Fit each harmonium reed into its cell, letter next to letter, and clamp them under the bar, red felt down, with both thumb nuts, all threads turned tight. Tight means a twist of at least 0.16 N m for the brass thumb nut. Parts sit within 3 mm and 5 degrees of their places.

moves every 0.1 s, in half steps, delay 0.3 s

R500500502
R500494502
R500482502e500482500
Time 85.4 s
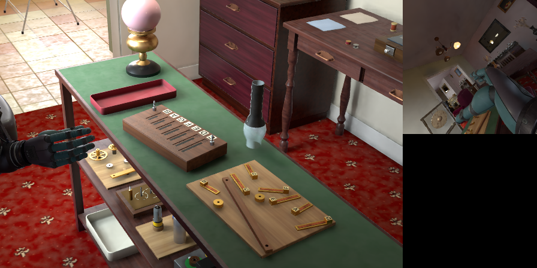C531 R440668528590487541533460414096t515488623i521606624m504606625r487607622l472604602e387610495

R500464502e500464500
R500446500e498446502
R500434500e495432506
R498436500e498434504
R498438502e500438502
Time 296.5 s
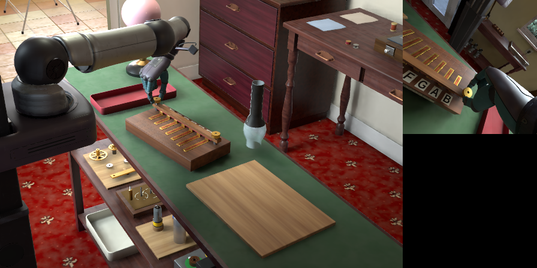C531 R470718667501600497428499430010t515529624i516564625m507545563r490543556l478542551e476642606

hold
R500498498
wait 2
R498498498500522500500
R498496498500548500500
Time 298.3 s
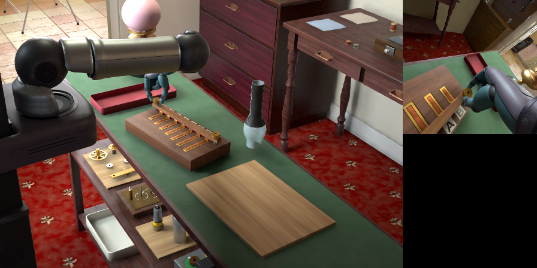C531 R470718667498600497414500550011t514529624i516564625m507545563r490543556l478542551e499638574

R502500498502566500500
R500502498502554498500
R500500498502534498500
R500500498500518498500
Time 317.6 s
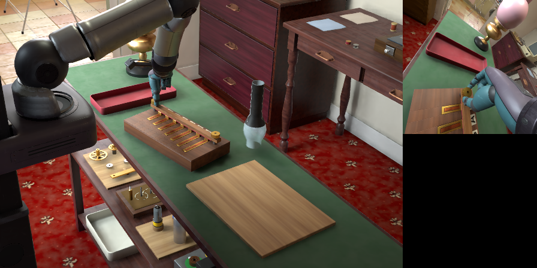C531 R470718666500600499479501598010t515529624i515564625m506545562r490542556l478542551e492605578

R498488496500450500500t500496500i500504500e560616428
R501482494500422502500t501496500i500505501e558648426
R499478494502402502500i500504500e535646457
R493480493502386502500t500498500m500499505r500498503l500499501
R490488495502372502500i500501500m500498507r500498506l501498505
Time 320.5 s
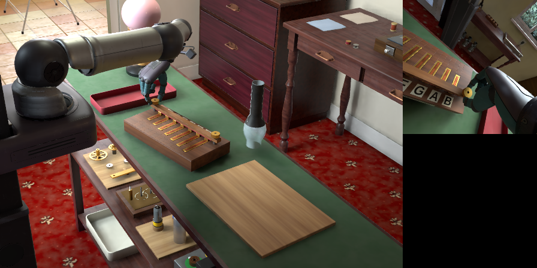C531 R469718666501600500415501447010t514529624i516564625m507543572r490540563l479539557e483643599

R494496495502620502500
R494496495502620502500m500500497r500501497l500500498
R496496496502614500500e530444423
R498496496502606500500m500500497r500501498l500501498
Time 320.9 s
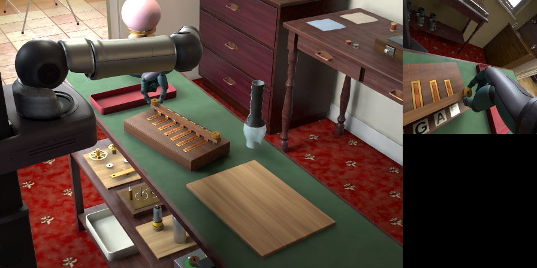C531 R469718666502600499403502522010t513529624i516564625m507544568r490540560l479540554e497641577

R500494496504596500500
R502496498504586500500t505515496m500501498r500501498
R502498500502574500500
R500500500502560500500
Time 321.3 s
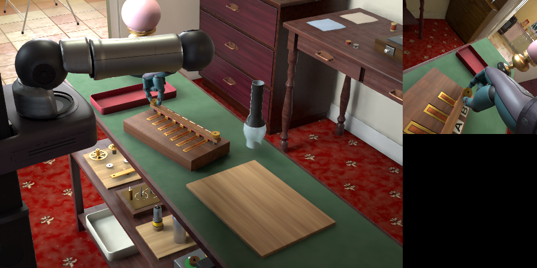C531 R469718666502600498431502572010t513529624i516564625m507544565r490541558l479540552e501633568

R500500500502538500500
R500498500502520500500
hold
R498500500
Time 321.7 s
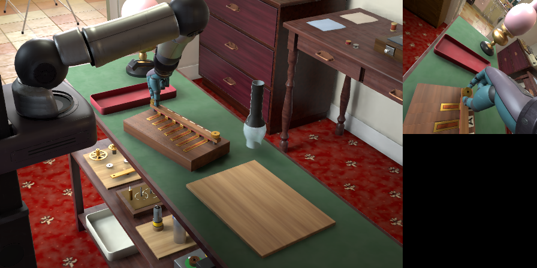C531 R469718666500600498470502595010t515529624i516564625m507545563r490542556l478541552e496611574

hold
hold
R498498500t501508498i501494499
R498496500500494500500t500501500i501500500
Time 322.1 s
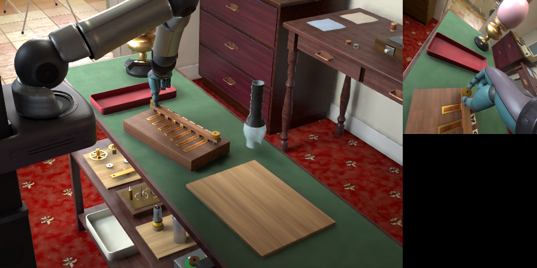C531 R469718666500600499479501598010t516529625i516563625m507545563r490542556l478541552e491605578

R496494498500474500500t500498500i500502500
R498488496500448500500t500496500i500504500e562618422
R499482494500422500500
R497476494502402502500i500503500
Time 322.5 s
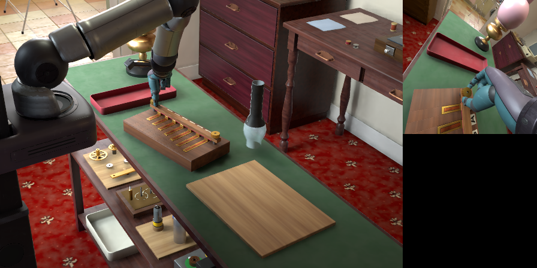C531 R469718666500600499477501597012t516527625i516564625m507545563r490542556l478541552e492605578

R492480495502386502500t500498500m500499504r500498503l500499503
R490488495502372502500m500499507r500498506
R490496497500362502500i499501501m500498507r500500505e464576593
R492496497500358502500m499500506r500500503l501498503
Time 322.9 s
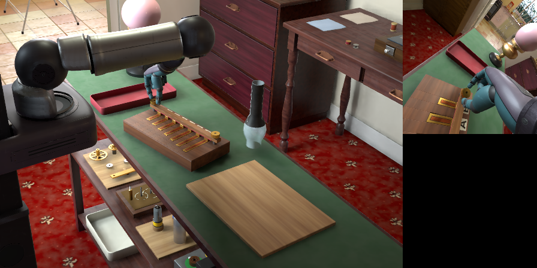C531 R469716665501600499437502578017t516524625i516568625m507545563r490542556l478541552e501626567

R494498499500356502500t499500500i499501500m499500504r500500502l501498503
R496500500500356502500m500500502r500500502
R498506500498358502500m500501502r500500502l500500502
R502514498498364500500r500500502e406508615
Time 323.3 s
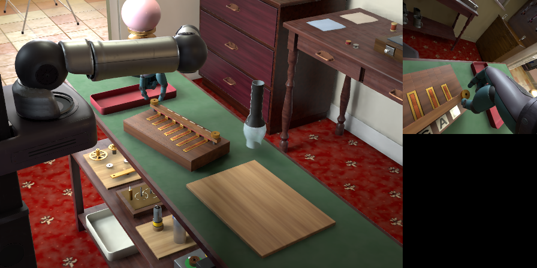C531 R468715665501600500400501510018t516523625i515570626m506543571r490541562l479539556e497640578

R502516498498386500500r500500502l500500502
R502512496498426498500m500500501r500500502
R502506498l500500501
Rl500501501
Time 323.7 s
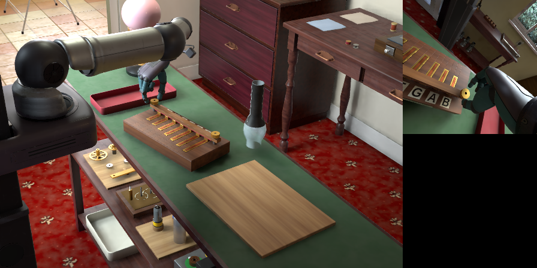C531 R468717666499600501425500434019t515523625i515570625m506544574r490540564l479539558e483642600

hold
hold
R500498496t500505500i500497500
R503496494t500506500i500496500
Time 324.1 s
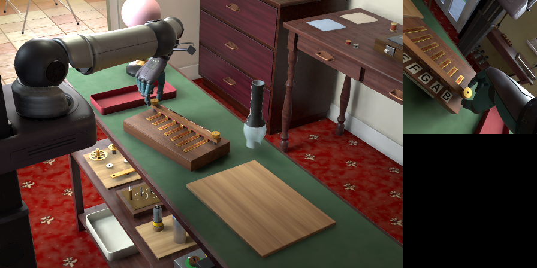C531 R468718666499600500442500419019t515523625i515570625m506543574r490541566l478539560e476642606

R503498494t500506500i500496500
R502498496500504498500t500503500i500495500
R500498498500524498500t501500499i500495500
R498498498500550498500i500495500
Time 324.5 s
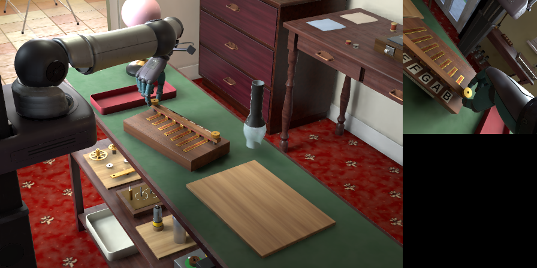C531 R468718665500600500442500419014t515527625i515568625m506543574r490541566l478539560e477642606

R498496498502580500500t501506499i500497499
R498496498502602500500t501511498i501493498m500500497r500500498l501500498e564508426
R496494498502614500500t501514497i502490497r500500497
R496494498502618500500t502513496i502488496m500500497l501500497e573506393
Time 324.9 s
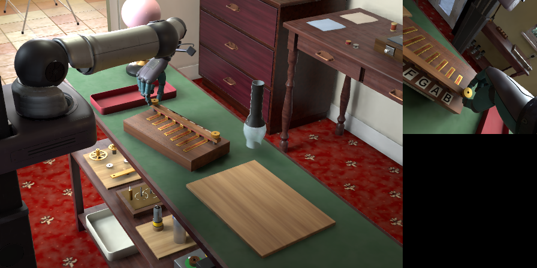C531 R468718665501600500429501430012t515527624i515564626m506543574r490541566l478539560e478642604

R494494497502620502500t503514496i502487496m500500497r500500497l501500497
R494496497502620502500m500500497r500500497
R494496495502620502500t503515496i501489496m500500497l500500498e551480391
R494496495502618500500m500500497r499500497l500500498
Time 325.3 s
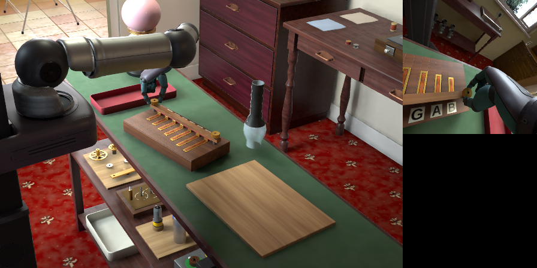C531 R469718666502600500401502488009t514529624i516563625m506543571r490540563l479539557e490643590

R496496496502614500500
R498496496502606500500t504515496i502489497m500500497r500500497l500501498
R502494496504596500500
R502494498504584500500m500500497r500501498l500501498e480376518
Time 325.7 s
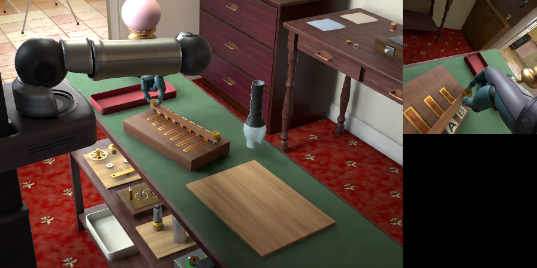C531 R468718665501600499416502555009t513529624i515563625m507544568r490540560l479539555e499639572

R502498500502572500500
R500502500502560500500
R500500500502538500500t503513496m500501499r500501499l500501499
R500500500502520500500
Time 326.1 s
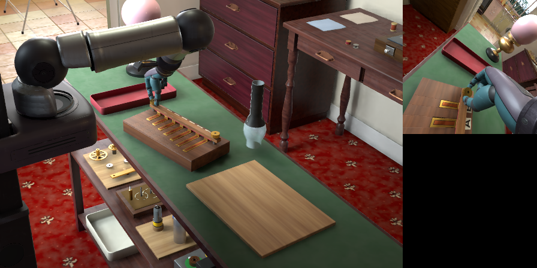C531 R469718665500600499458501591009t515530624i516564625m507544564r490541558l479540552e500622568

R500500500
Rt502514496r499501499
hold
hold
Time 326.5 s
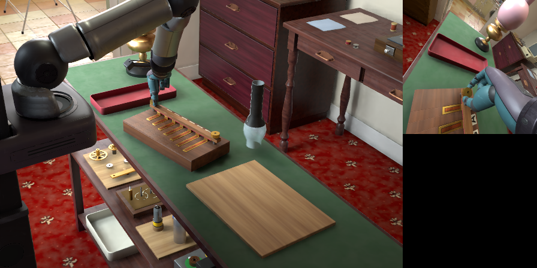C531 R469718665499600500478500598010t515529624i516563625m507545563r490542557l478541551e492605578

R500498500t501507498i500494498
R500498498500496498500t501500500i500499500r501500500
R498494498498474498500t500498500i500502500
R502488496498452500500t500496500i500505500
R503482494500426502500t500496500i500505500e567658412
R501476494502406502500e537650450
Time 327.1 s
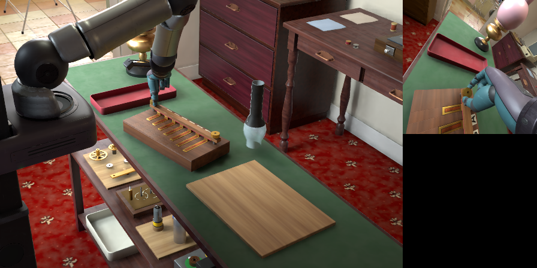C531 R469718666500600500478500598011t515528624i515563625m507545563r490542556l478542551e491604578

R493480493502388502500m500499504r500499504l500499503
R488488495502374502500i500501500m500500506
R488492497502364502500i500501500m500500506r500497505l500498506
R492496499500358504500m500500506r499499505
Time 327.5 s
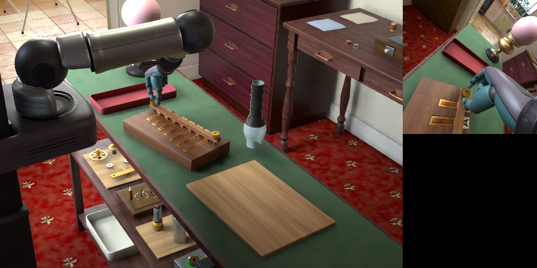C531 R469716665501600498445502584018t515524624i515569625m507545563r491542556l478542551e501626566

R494498499500356502500m500499505l500500503
R496500500500356502500r500501503l501500502e417518640
R498506498500358500500r500500502
R502516498498364500500m500500501r500500502
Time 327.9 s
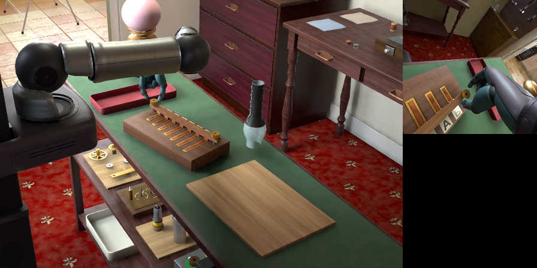C531 R468715665501600500403501523019t515523624i515570625m507544570r491540562l478540557e497640577

R504522498498380498500l500500501
R504514500498422498500r500500501e444508559
R502504498500460498500e473502531
hold
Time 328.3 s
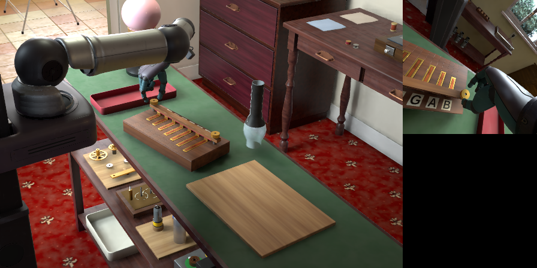C531 R468716665499600501417500444018t515523624i516570625m507543573r490540565l479540559e484642598

R500496498500496498500
hold
Rt500503500i500499500
Rt500505500i500496500
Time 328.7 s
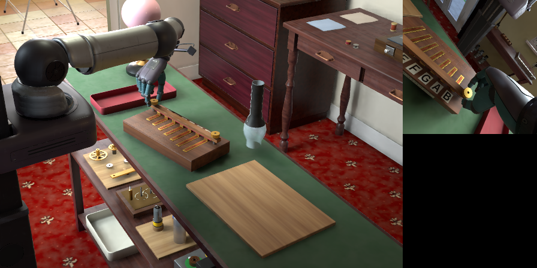C531 R468718665499600501442500419018t515523624i516570625m507543574r490540566l478540559e477642605

R500498498498500498500t500505500
Rt500505500i500496500
R498500498500502498500t500504500i500496500
R498500496500518498500t500504500i500496500
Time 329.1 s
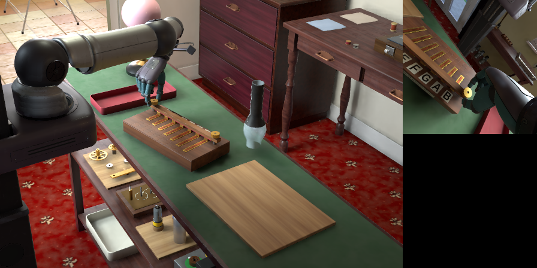C531 R468718665499600501442500419016t515526624i516569625m507543574r490540566l478540559e477642606

R498498496500544498500t500501500i500499500
R498498498500574500500t500507498i500494498m500500499r500500499l501500499e541512454
R498496498500596500500t501513496i501489497m500500497r500500497l501500497
R496496498502610500500t502515495i502487496
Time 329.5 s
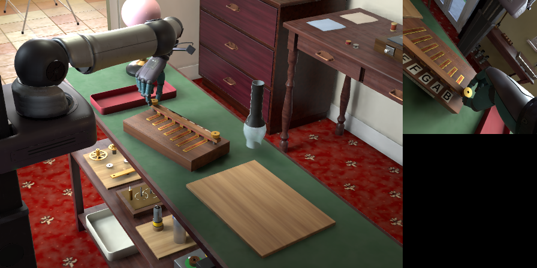C531 R468718665501600500440500420010t515529625i516565626m507543574r490540566l478540559e477642606

R496494498502616500500t502516495i502487496m500500497r500500497e575504397
R494494495502618500500m500500497r500500497l500500498
R494496495502618500500m500500497l500500498e564498384
R494496495502620500500m500500497r500500497l500500498
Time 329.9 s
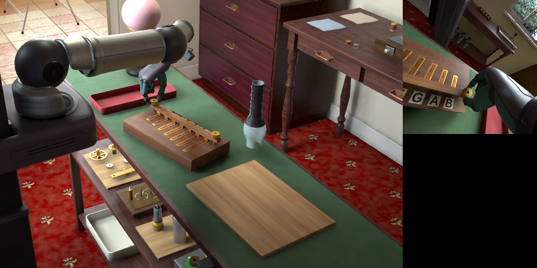C531 R468718666501600499409501458009t514530624i515564625m507543571r490540563l479540557e486643596

R496496496502620502500t503515496m500500497r500500497l500501498
R498496496502616502500
R498498496502608500500t504516496m500500497r500501498l500501498e520428442
R500496496502598500500
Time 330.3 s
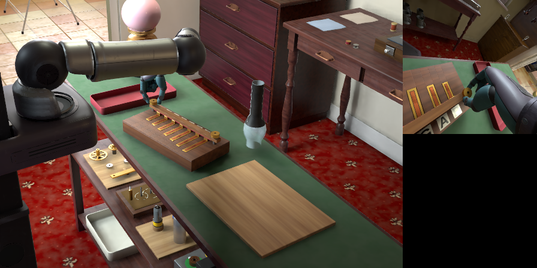C531 R468718665502600499404502526009t514529624i516563625m507543568r490540560l479540555e497642577

R502494498502588498500
R502498500502576498500m500501498r500501499l500501498
R500502500502564498500
R500500500502544500500
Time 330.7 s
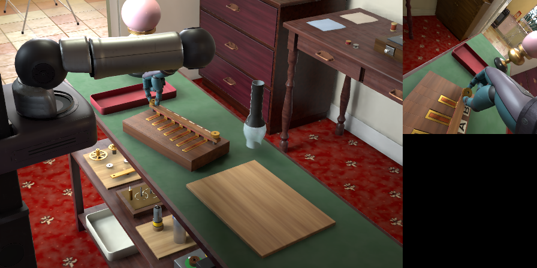C531 R468718665500600498439502579009t514530624i515564625m507543565r490541558l478541552e501631566

R500500500502524500500m500501500r499501499
hold
hold
hold
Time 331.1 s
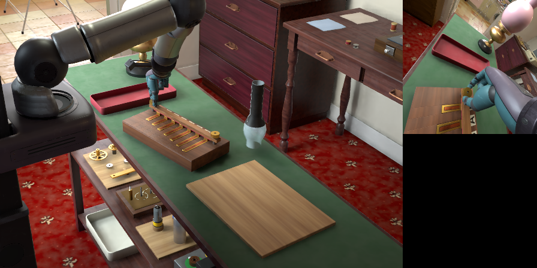C531 R468718665500600499475501597009t515530625i515564625m507544563r490541557l478542551e494608576

hold
R500498500t501510497i501492498r500501500
R500498500500496500500t500502500i500498500r500501500
R498494500500474500500t500498500i500502500r500499500e544572448
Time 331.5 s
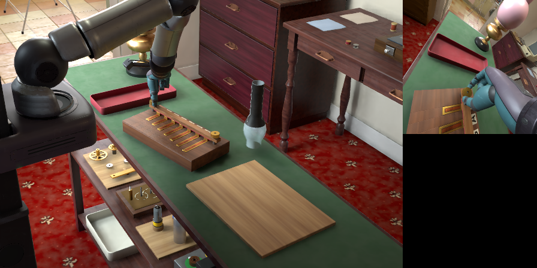C531 R468718665499600499479501598010t516530625i515563625m507545563r490542556l478542551e491604578

R500488498500452500500t500497500i500504500r500499500
R501482494500426500500t500495500i500506500m500500501r500499501l500500501
R499478494502406502500t500495499i500504500m500499505r500499502l500498504
R493480493502388502500t500497499i500503500m499500506r500499506l501497504
R490488495502372502500m499500506r500499504l500499504
